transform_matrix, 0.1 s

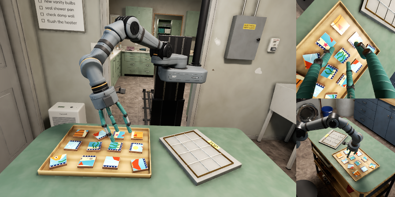R 523 -313 72, 7 36 -93, 7 93 37, 76. Base. Camera 1117 -240 475, -93 6 -37, 4 100 6
matrix: -0.995 0.069 0.073 0.523 0.091 0.927 0.364 -0.313 -0.042 0.369 -0.929 0.072; gripper: 0.076
base: 0.000 0.000 0.000

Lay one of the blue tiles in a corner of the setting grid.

matrix: -0.996 0.078 0.048 0.527 0.091 0.924 0.373 -0.312 -0.016 0.375 -0.927 0.063
